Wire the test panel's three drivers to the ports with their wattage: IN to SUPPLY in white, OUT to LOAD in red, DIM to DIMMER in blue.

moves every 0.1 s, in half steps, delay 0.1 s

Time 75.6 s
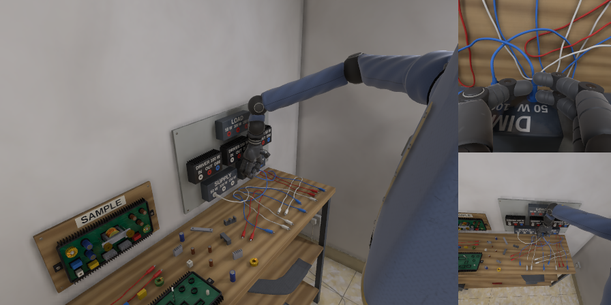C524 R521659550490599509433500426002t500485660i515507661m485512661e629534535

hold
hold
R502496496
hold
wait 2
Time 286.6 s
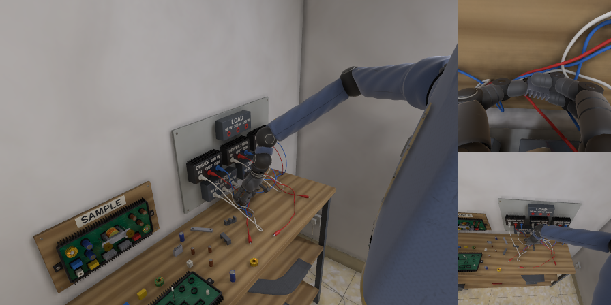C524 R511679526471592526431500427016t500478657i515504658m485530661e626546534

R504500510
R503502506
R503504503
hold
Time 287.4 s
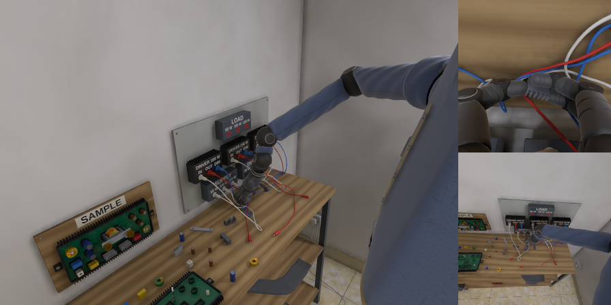C524 R511679528472592527431500427016t500478657i515504658m485530661e627546534

hold
hold
hold
R500496497
hold
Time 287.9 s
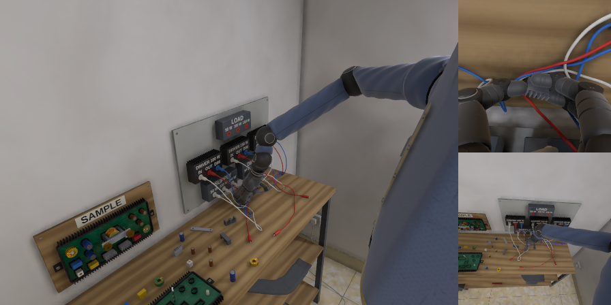C524 R511679528472592527431500427016t500478658i515504658m485530661e627546534

hold
hold
R500496497
hold
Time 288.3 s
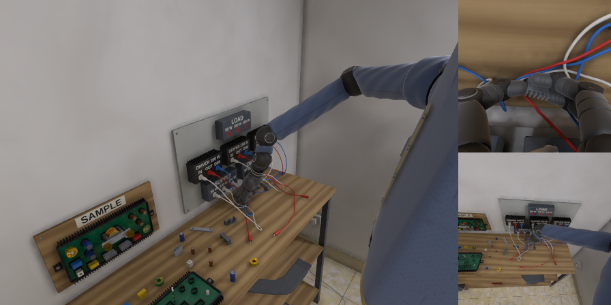C524 R511679528472592527431500427016t500478658i515504658m485530661e627546534

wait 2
Rt500503499m500491498
R500502500t500501499i500505501m500494498
R500508500t500493502i500518502m500499499
Rt500488502i500525502m500504500
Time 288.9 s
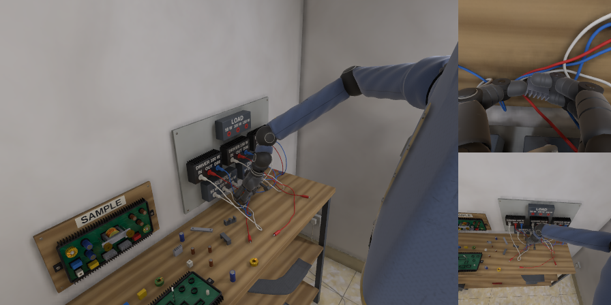C524 R511679528472592527431500427018t500477658i515506659m485529661e627546534

Rt500487502i500526501m500505499
Rt500487502i500519500m500506500
Rt500490501i500512500
R501500499t500493500i500508500
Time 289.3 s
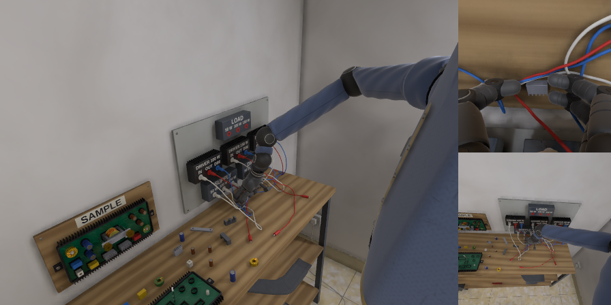C524 R511680528472592527431500427044t500466659i515531660m485534660e627546534

hold
hold
Rt500499500i500503501
Rm500499500
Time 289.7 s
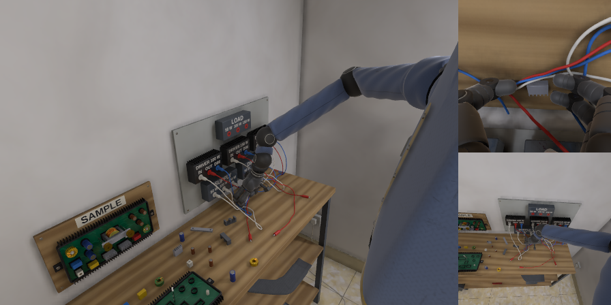C524 R511680528472592527431500427053t500461658i515537659m485536660e627546534

R503498494t500500501i500502501
R507498490t500500501i500501502
R515498486t500501501m500498500
R521498481i500500501
R525500477t500501501i500499501m500498500
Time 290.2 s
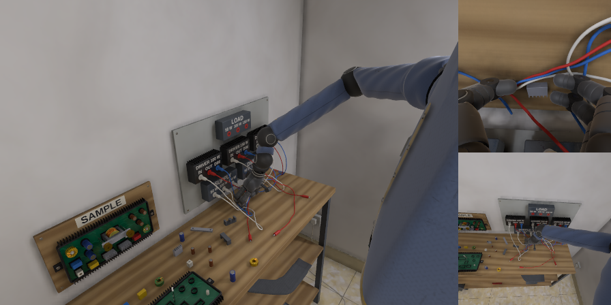C524 R513680527472592527431500427052t500462659i515537660m485536660e628547534

R529500476t500501501
R531500471
R532500470i500499500e520498501
R532500470t500501500
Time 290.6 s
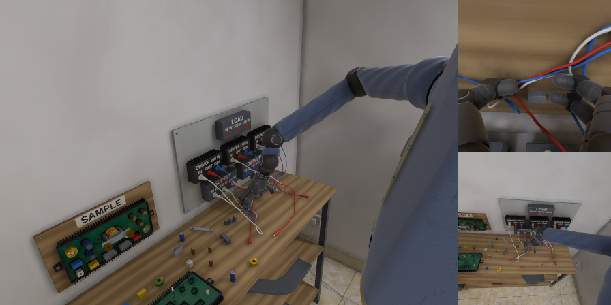C524 R519680522472592527431500427049t500463660i515536660m485534660e634547534

R534502472i500499500
R534500472
R531498471t500501499
R525500474
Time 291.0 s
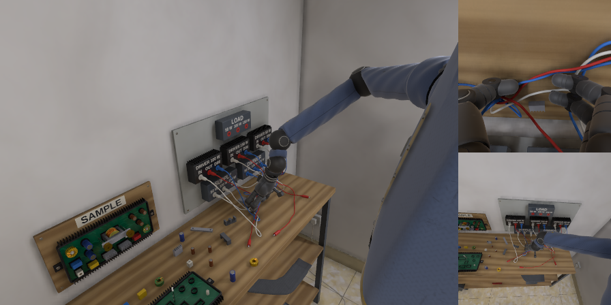C524 R526680516472592527431500427048t500464660i515534660m485534660e638547534

R519498479t500500499
R512498486m500501500
R505498490
hold
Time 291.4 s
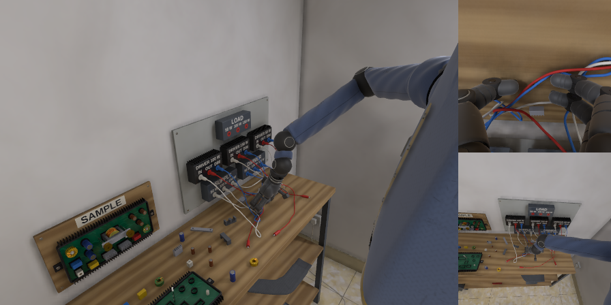C524 R529680513472592527431500427047t500464659i515533660m485534660e640547534

Ri500503501
R500496494501500501500t500502500i500499501m500497500
R502484493t500510500i500490501m500489500
R506466492503498503500t500511500i500489501m500488500e520484501
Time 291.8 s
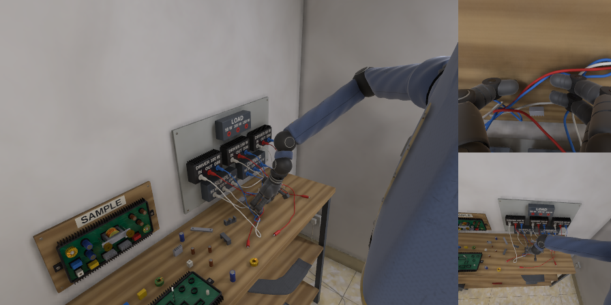C524 R530680513472592527431500428045t500465659i515531660m485533660e641547534

R507454493504498504500t500511500i500495500m500489500e528480501
R510452493505498506500t500503500i500495500m500495500e531480498
R512452495507498507500t500501500i500497499m500497500
R514454495507498507500t500501500
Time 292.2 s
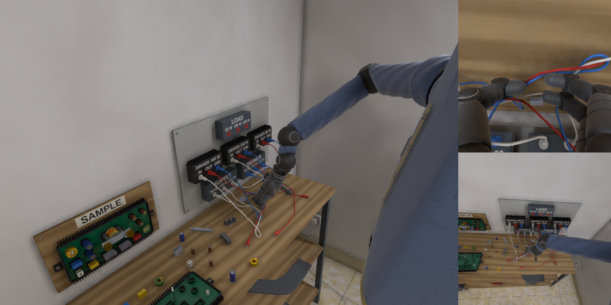C524 R531672512469590529432500427024t500476659i515523661m485522660e645544534

R517456498508498509500t500499500i500499500
R519456496511498512500t500501498i500498499m500498499
R521458497512498513500t500502500i500499500m500499500
R521460497514496515500t500502500
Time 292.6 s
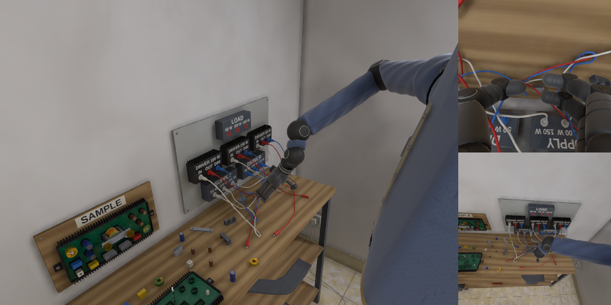C524 R534662512462586534433500426023t500475659i515521660m485521660e655541532

R514472498510496510500t500503499i500498499m500498499
R507488499t500501500i500501500m500501500
R500496497i500501500
hold
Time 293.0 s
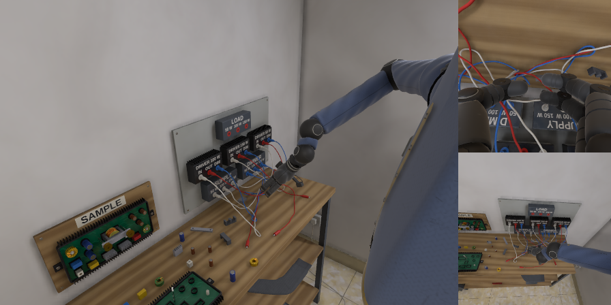C524 R537657512456581539435500424018t500478658i515519659m485519659e665541530

hold
hold
hold
R503496497
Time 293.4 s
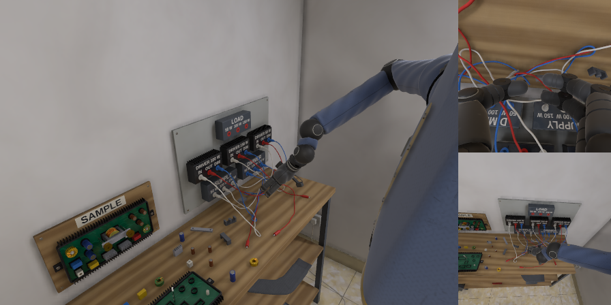C524 R537657512456581539435500424020t500478658i515520660m485521660e666541530

hold
R502498496
hold
hold
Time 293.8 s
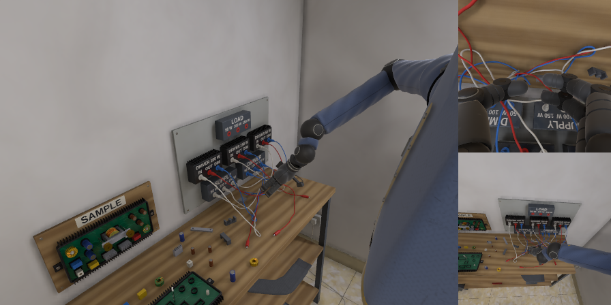C524 R538657512455581539435500424020t500478658i515521660m485521660e666541530

R490502510491506503500
R481508521483510505500
R478510523481510506500
R479508522483510505500e499494501
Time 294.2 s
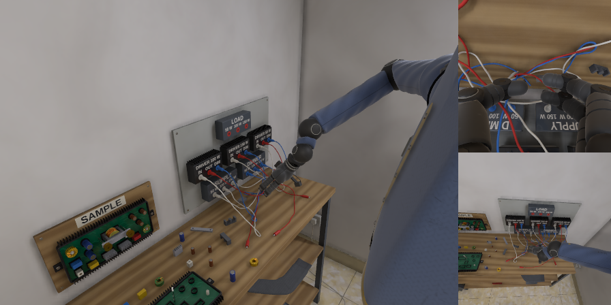C524 R535659515455583534431493428020t500478658i515521660m485521660e666541530

R479506522484510504500
R478506520486508505500
R478506520488508505500
R477502522490508504500
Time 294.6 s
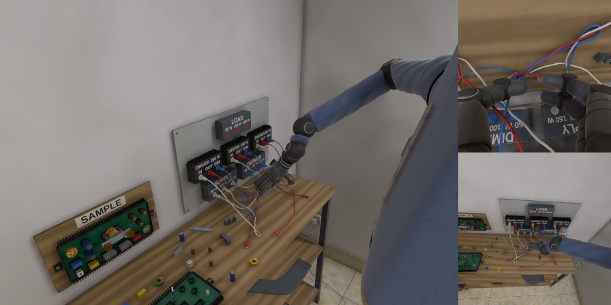C524 R531661519455585528427483433020t500478658i515521660m485521660e664541531

R474500519491508503500
R475500520493508501500
R475502517494506503500
R475502517499504501500
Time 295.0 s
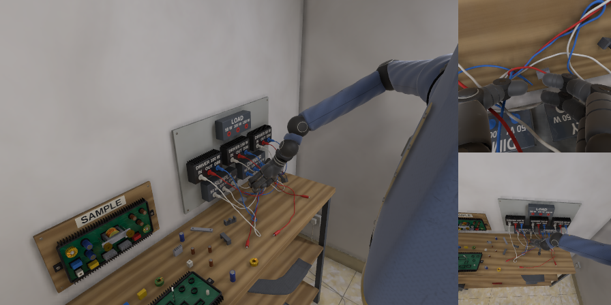C524 R526662525455585525424477439020t500478658i515521660m485521660e661541531

R475506515503504500500e470502506
R474512510507502499500
R473516503510500496500m500500501
R477520502510500493500
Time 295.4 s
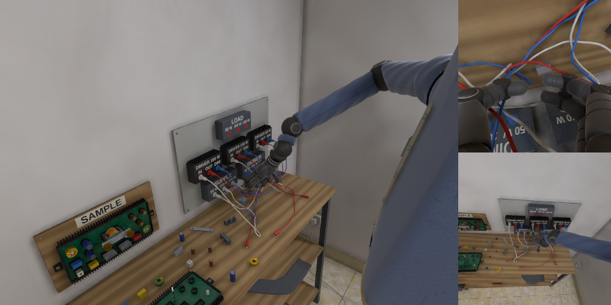C524 R520665529455585528422478441020t500478658i515521660m485520659e652543533

R477522496510498493500
R479522495510498493500
R479524492509496492500
R482526489509492492500m500502501
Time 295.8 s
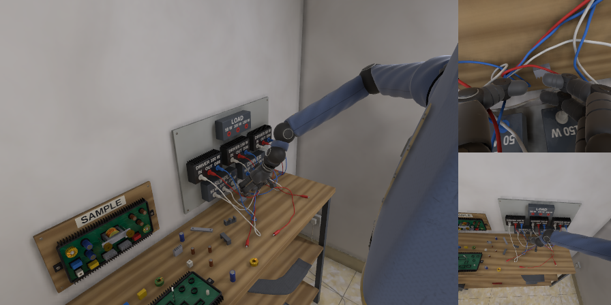C524 R516669529458585533422485439019t500478658i515521660m485519660e645545534

R488516492507494493500
Rm500503501
hold
hold
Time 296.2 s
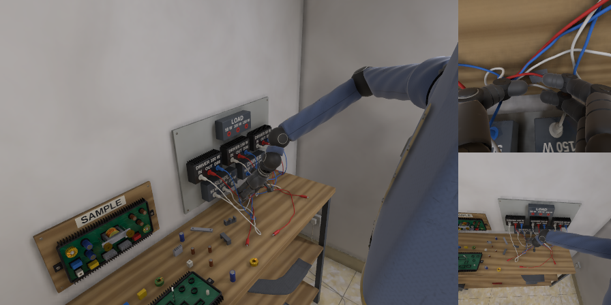C524 R513673528461585535424491436020t500478658i515521660m485520660e639547534

hold
R496502498500502497500t500490500i500508500m500511500
R493506501499504496500t500482501i500514501m500519500
R490508501500504494500t500481500m500520499
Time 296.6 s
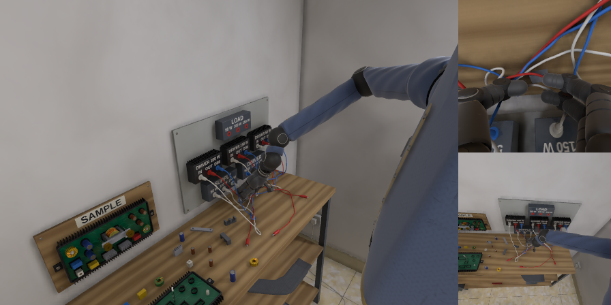C524 R513673528461585535424492436023t500476659i515522660m485522660e637547534

R489506502500504494500t500485499i500509500m500515499e467500500
R489506502499504496500i500503500m500509499e470498500
R490504504499502496500
R489506502499502496500t500499501m500502500
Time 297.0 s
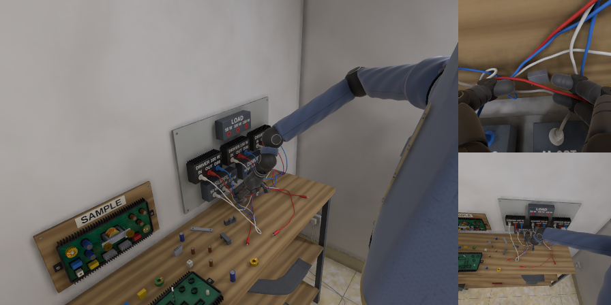C524 R511675529465587536421494438057t500458657i515535660m485541659e631547534

R487504504499502496500t500501502m500500501
R488506505499502496500t500503502m500499502
R488506505497502494500t500504502m500498502
R488510505497502494500t500504502m500497502
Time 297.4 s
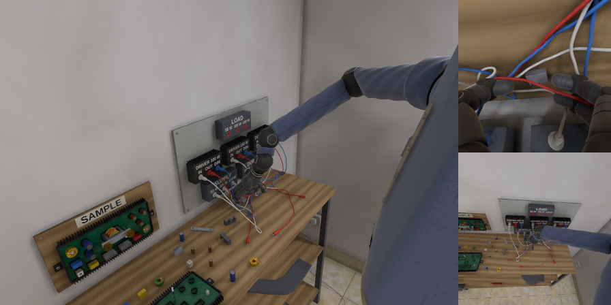C524 R509677530468588535421495439057t500458659i515534660m485541660e626547534

R490510504496502496500t500504502m500496501
Rt500504501m500496500
Rm500496500
Rt500503500m500498499
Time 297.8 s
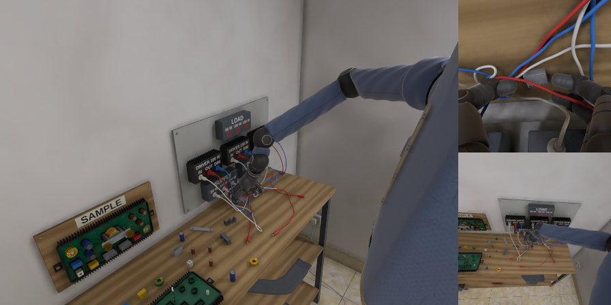C524 R507678531471590533421496439052t500462661i515535660m485537661e624548534

Rt500503500m500498499
hold
hold
hold
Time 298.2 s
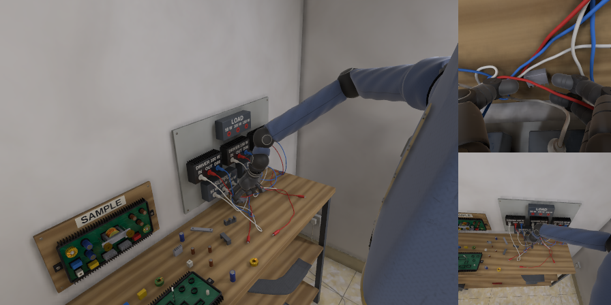C524 R508678531471590533420496440048t500464661i515535660m485534660e624548534

R499502499500500497500
R497506500
R496506501502498496500
R497506500500498494500t500500501
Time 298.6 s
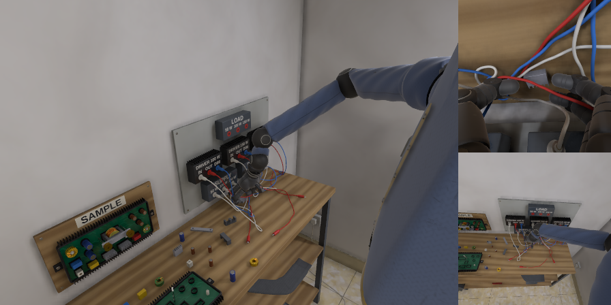C524 R507679531472590533421498439047t500465661i515535660m485534660e622548534

R499504499
hold
R501502499500500500500
Rt500500499
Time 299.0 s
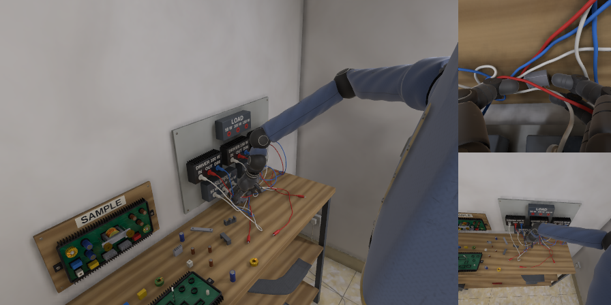C524 R507680532474591533421500439048t500464661i515534660m485534660e620548534

Ri500500499
Rt500499500
hold
hold
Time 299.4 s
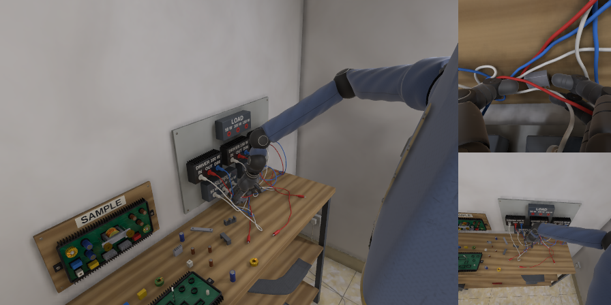C524 R507680532474591534421501439048t500464660i515535659m485534660e620548534

Rt500501500i500498500m500499500
Rt500510499i500490501m500490500
Rt500512498i500488501m500488500
Ri500489500m500489500
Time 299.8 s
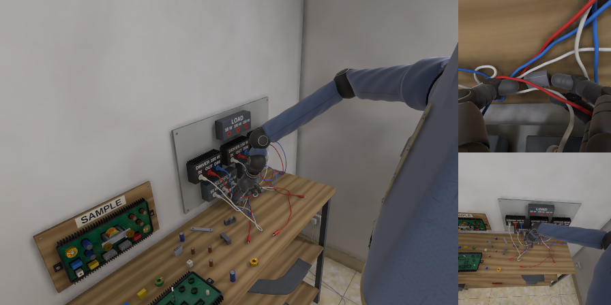C524 R507680532474591534421501439045t500465660i515532660m485532660e620548534

Rt500504499i500495500m500495500
Rt500499499i500499499m500500499
Rt500502498i500496498m500499499
Rt500505497i500494498m500497499
Rt500507497i500494498m500496499
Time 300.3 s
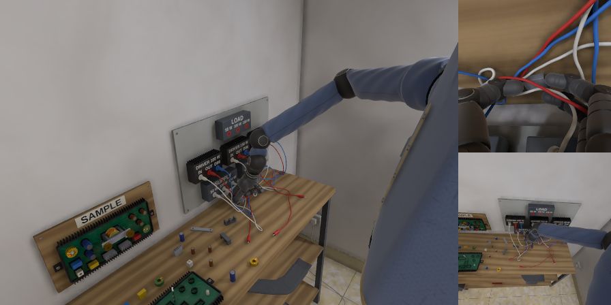C524 R507680532474591533421500439029t500472659i515524660m485522659e620548534

Ri500493498m500496499
Rm500497499
Rt500507498
Ri500492498
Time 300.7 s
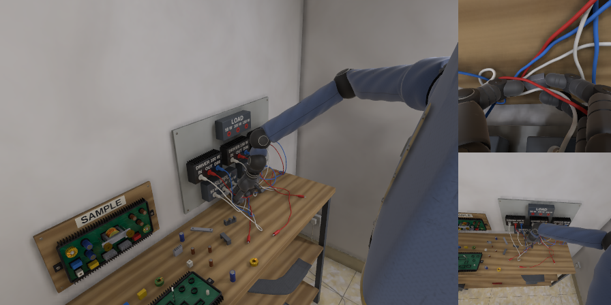C524 R507680532474591533421500439027t500472658i515525660m485518658e620548534

Rm500499500
R497496497
R497492497
R500486497t500508497i500491497m500499500
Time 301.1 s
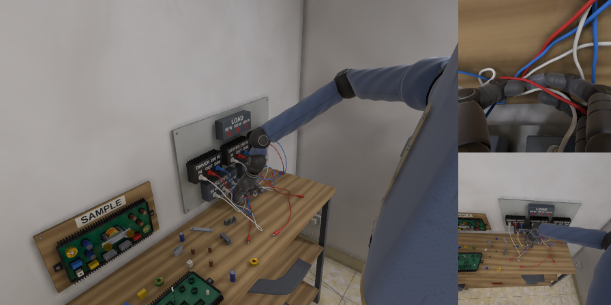C524 R507680532474591533421500439025t500473659i515525661m485517658e620548534

R505482493t500506498i500492497
R507480490t500504498i500493497m500501501
R507480490
R507486493
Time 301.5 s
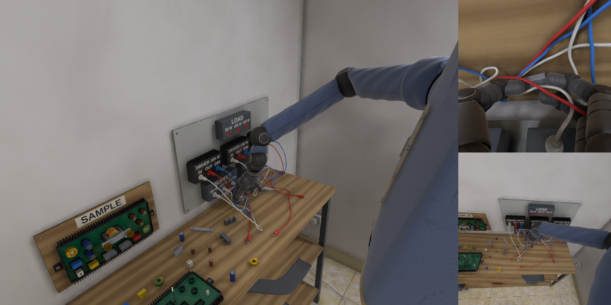C524 R508677531474591533421500439025t500474659i515525662m485517658e621547534

R503492494t500505498i500492497
Rm500499500
Rt500506498i500491497
Rt500507497m500498499
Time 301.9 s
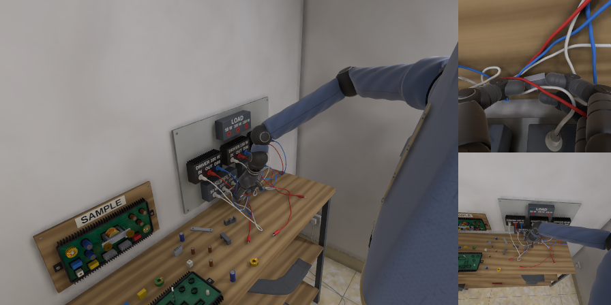C524 R508676530474591533421500439025t500474659i515525662m485517659e622546534

R506490495500498503500t500508497i500490496m500498499
R516482491501498507500e535492503
R522476488503498509500
R523476490503498509500i500489495m500499500
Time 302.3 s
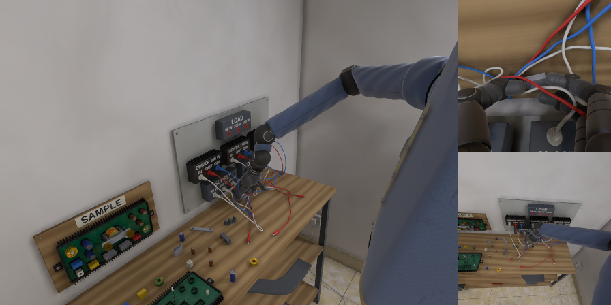C524 R511674529471590534422498438024t500474659i515526662m485516658e626545534

R522476488500498508500
R523478490497496506500
R523478490497496506500
R524478491497496506500
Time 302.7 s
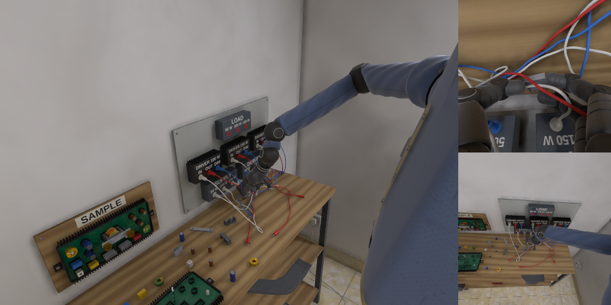C524 R516669527465588532424493436024t500474660i515526662m485515658e638543534

R525480488497496503500
R523484484499494501500
R523490481
R523494478499496499500
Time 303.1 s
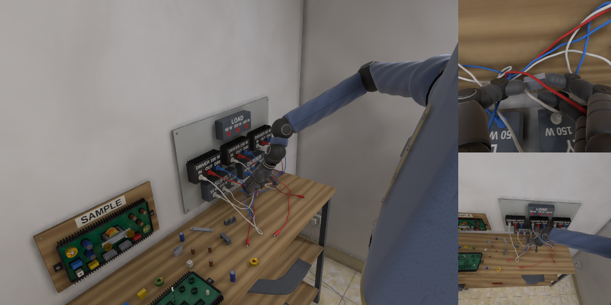C524 R521666524463588530426491434024t500474660i515526662m485515658e645542534

R523494478e516494496
R525494477500496497500
R523496478500496497500i500489496
R522498477500496497500t500506497i500490496m500501500
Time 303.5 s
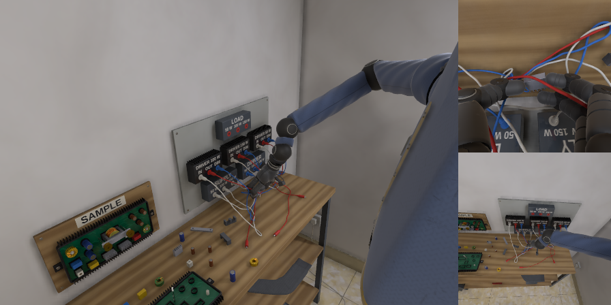C524 R526666520464589529427493432024t500474660i515526662m485515658e649541534

R519498474500496497500t500505498i500491497m500502501
R517498474500496494500
R515500472500496494500
R514502471500496494500t500506497i500490496m500499500
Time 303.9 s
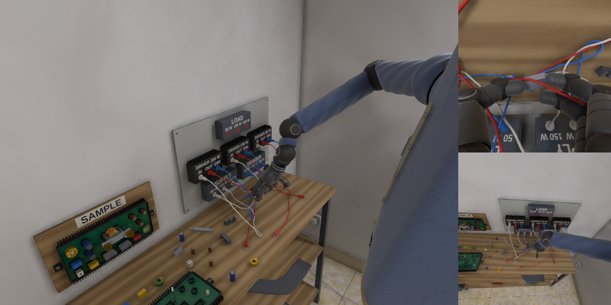C524 R529666516466590528429495430025t500474660i515525662m485517659e649541533

R509502478t500507497
R503498489500498497500t500507496i500489495m500498499
Rt500508496m500498499
Ri500488495
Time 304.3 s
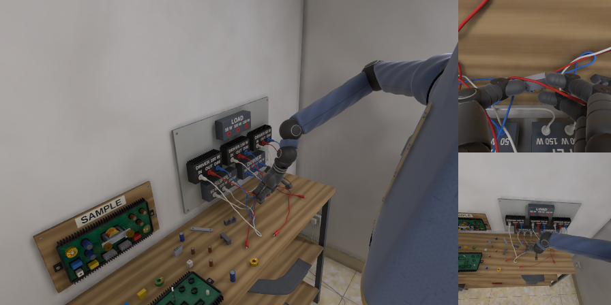C524 R531666513468591527430496429024t500474660i515526662m485516659e648542534

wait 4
R499498499
hold
hold
hold
